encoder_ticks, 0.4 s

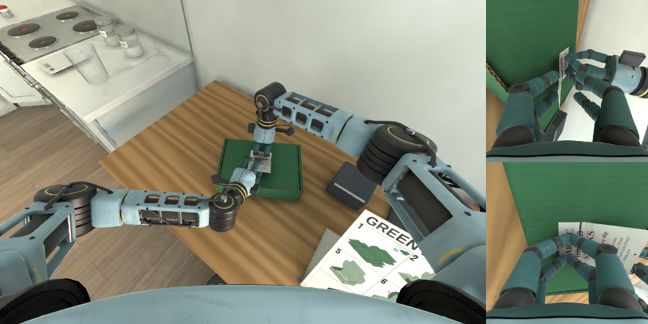R joints 71 13 -83 60 -103 84 53, 541 -63 86, -7 4 -100, -99 12 7, 0, tips 19 -1 128, 19 8 130, -19 4 130, -19 -5 129. L joints 48 29 -97 115 -21 -65 -86, 458 -36 117, 82 -38 -42, 43 -6 90, 22, tips 19 19 131, 19 -19 131, -19 -21 132, -19 19 131. Torso joints 793. Base. Head 0 56. Camera 125 0 641, 56 0 -83, 0 -100 0
2852,2202,1102,2734,877,2999,2653,0,19,-1,128,19,8,130,-19,4,130,-19,-5,129,2597,2382,949,3351,1810,1308,1068,22,19,19,131,19,-19,131,-19,-21,132,-19,19,131,793,0,0,2048,2049,2685

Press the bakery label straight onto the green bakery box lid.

2848,2205,1102,2735,875,2991,2650,0,19,5,124,19,-9,121,-19,-11,121,-19,10,121,2593,2402,944,3391,1806,1291,1062,23,19,18,130,19,-20,131,-19,-17,130,-19,19,131,793,0,0,2048,2050,2685
